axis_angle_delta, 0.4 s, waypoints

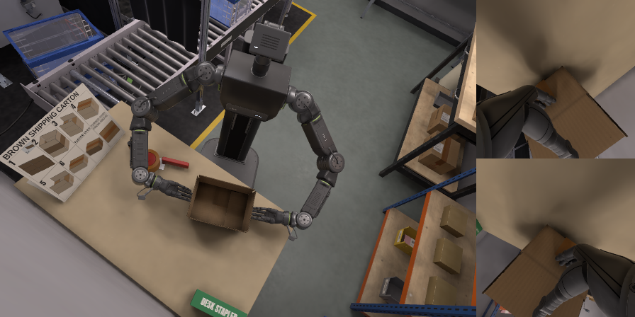R 540 -156 906, 20 91 37, -22 41 -89, 81, tips 13 -11 103, 18 87 105, 4 85 106, -11 91 102, -23 86 86. L 541 157 906, 21 -91 36, 22 40 89, 81, tips 12 11 103, 18 -86 105, 3 -90 105, -11 -90 102, -24 -88 86. Base. Camera 899 -40 1972, -50 5 -87, -21 96 18

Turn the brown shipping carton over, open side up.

right position: 0.1 -0.4 -1.2; rotation: 0.30 0.58 -0.76 3.0; gripper: 8.0; thumb: 0.0 0.0 0.0; index: 0.0 0.1 0.0; middle: -0.1 0.8 -0.1; ring: 0.0 0.0 0.0; little: 0.0 0.0 0.0
left position: 0.1 0.4 -1.2; rotation: -0.35 0.58 0.73 3.1; thumb: 0.0 0.0 -0.1; index: 0.0 -0.3 -0.1; middle: 0.0 -0.3 0.0; little: 0.0 0.0 0.0
base: 0.0 0.0 0.0
